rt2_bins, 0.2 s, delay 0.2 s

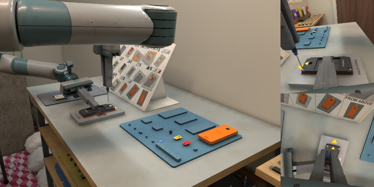R 569 -231 117, 0 0 -100, -38 -93 0, 13. L 505 -216 40, -27 -90 -34, -96 29 0, 0. Base. Camera -183 -811 402, 82 47 -33, 50 -87 0

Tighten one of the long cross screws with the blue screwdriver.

0 129 128 126 127 128 215 255 128 128 128 128 128 128 255 128 128 128
